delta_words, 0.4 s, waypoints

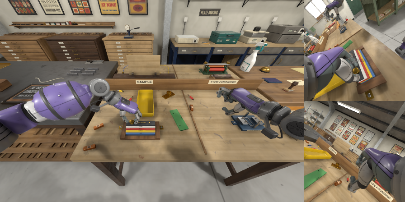R 306 312 335, -26 79 56, -33 -61 72, 28, tips 16 17 107, 16 76 108, 6 43 74, -10 40 66. L -104 419 316, -2 100 -1, -100 -2 -5, 27, tips 15 -26 124, 24 -67 126, 6 -67 125, -10 -42 59. Base. Head 0 42. Camera 1365, 0 67 74, 100 0 0

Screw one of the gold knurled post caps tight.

R right 0 open 1t500500500i500500500m500500500r500500499 L away 1 ccw 43 open 1t500499500i500499499m501499500r500502506 B500500500
